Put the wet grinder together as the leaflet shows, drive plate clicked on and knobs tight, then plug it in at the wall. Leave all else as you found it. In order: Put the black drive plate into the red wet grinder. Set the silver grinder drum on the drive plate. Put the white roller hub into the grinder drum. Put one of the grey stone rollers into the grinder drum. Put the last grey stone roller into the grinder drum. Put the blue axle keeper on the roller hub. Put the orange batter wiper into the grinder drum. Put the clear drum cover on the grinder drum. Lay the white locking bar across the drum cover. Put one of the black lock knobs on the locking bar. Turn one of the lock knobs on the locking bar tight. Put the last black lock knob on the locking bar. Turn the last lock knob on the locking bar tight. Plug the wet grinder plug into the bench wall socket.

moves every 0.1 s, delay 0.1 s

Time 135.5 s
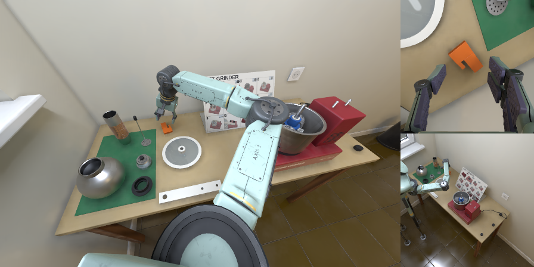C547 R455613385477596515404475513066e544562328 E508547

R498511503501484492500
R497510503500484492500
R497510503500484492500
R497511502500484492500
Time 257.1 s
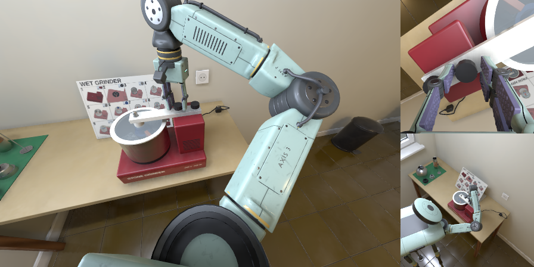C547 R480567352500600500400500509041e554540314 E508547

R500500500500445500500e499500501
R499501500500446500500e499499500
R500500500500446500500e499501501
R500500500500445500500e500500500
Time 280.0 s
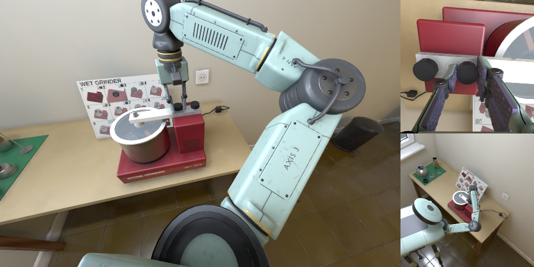C547 R480568351501600499402501481029e554532309 E508547

R498500503501551500500e499500500
R499500503501551500500e499498499
R499500503501552500500e500499500
R499500503501552500500e500500501
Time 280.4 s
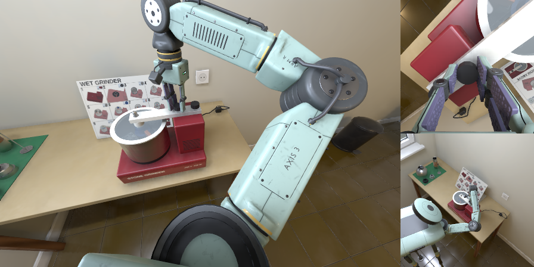C547 R480568351500600499422501563029e554532308 E508547

R499500503501552500500e499498499
R500500502501552499500e499500500
R500500502501551499500
R500500502501538500500
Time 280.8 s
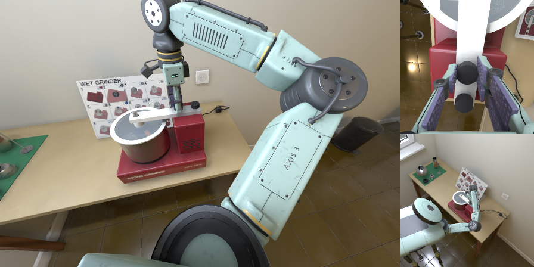C547 R479568351500600499488501599029e554530307 E508547

R500500501501518500500
hold
hold
R500500501501500499512
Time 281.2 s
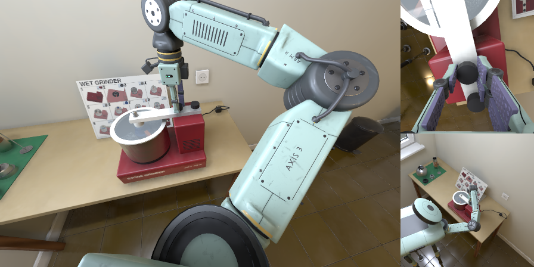C547 R479568351500600499504501600029e554529306 E508547

hold
hold
hold
R500500500501495500500
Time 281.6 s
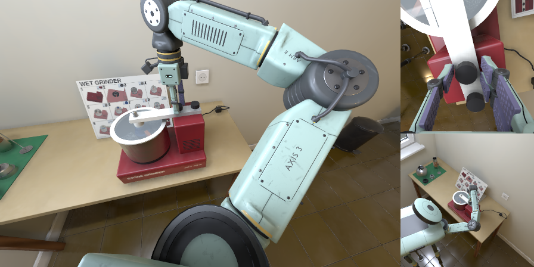C547 R479568352501600500504500600042e554528306 E508547

R500500500500476500500
R500500500499458500500
R500500500500451500500
R500500500500449500500
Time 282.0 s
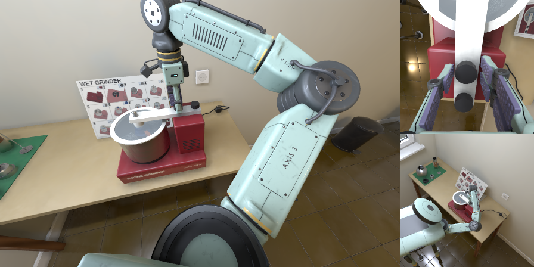C547 R480568352501600500462500593042e554533309 E508547

R500500500500448500500e499516511
R500501500499449500500e499505504
R500501500499449499500e499497499
R500500500500449500500e499500500
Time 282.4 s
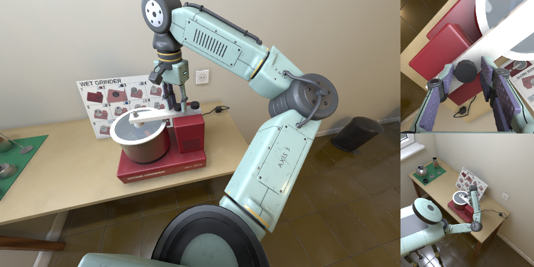C547 R480568352501600500404501530042e554540314 E508547

R500499500500449500500e500498499
R500500500500449500500e499502502
R500500500500450500500e500501501
R500501500500449500500e500500500
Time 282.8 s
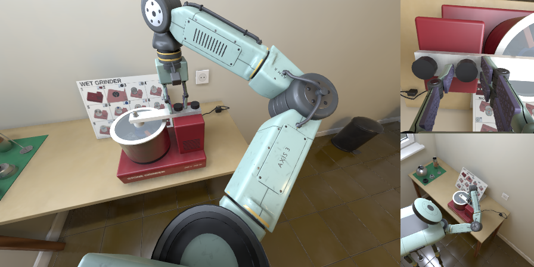C547 R480568352500600500407500463042e554541314 E508547

R500500500500449500500e499499500
R500500500500449500500e500497498
R500500500500448500500e499499500
R500500500500449500500e500498499
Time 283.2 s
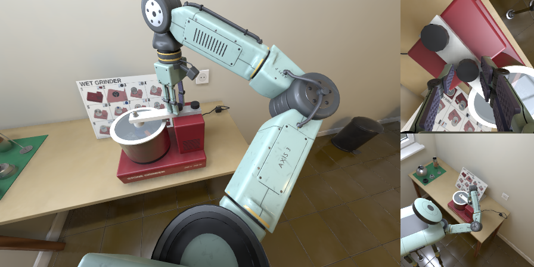C547 R480568352500600500468500405042e554540314 E508547

R500500500500448500500e499503503
R500500500500449499500e499501501
R500500500500449500500e499500500
R500500500500448500500e499499500
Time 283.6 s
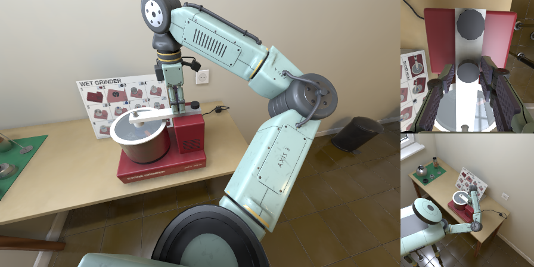C547 R480568352500600500544500410042e554540314 E508547

R500500500500448500500e500497499
R500500500500448500500e499500501
R500500500499448500500e500501501
R500500500499450500500e499502502
